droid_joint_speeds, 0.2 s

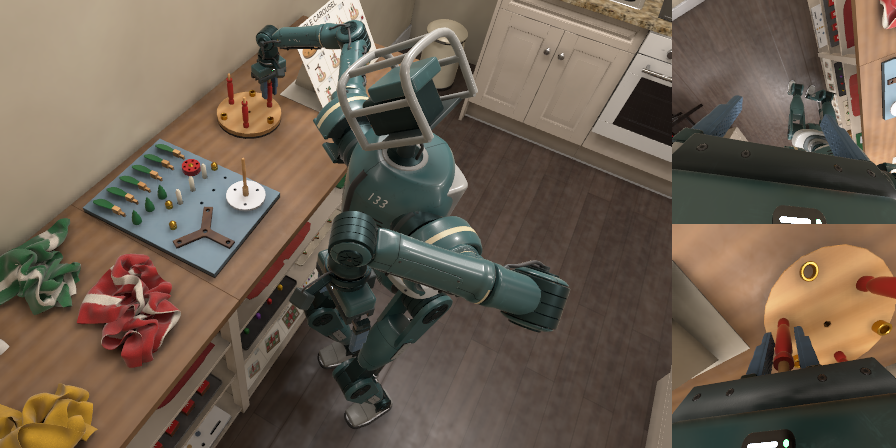R joints 71 124 -97 78 -74 70 -157, 74 -724 83, 1 0 -100, 95 31 1, 29. L joints -5 133 38 98 -41 106 -147, 333 303 449, 0 0 -100, 0 -100 0, 110. Torso joints 425. Base. Camera 581 668 1232, -32 -54 -78, -90 43 8

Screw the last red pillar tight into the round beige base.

[0.00, -0.01, -0.01, -0.03, 0.01, 0.00, -0.01, 0.74, 0.00, 0.00, 0.00, 0.00, 0.00, 0.00, 0.00, 0.00, 0.000, 0.000, 0.000, 0.00]
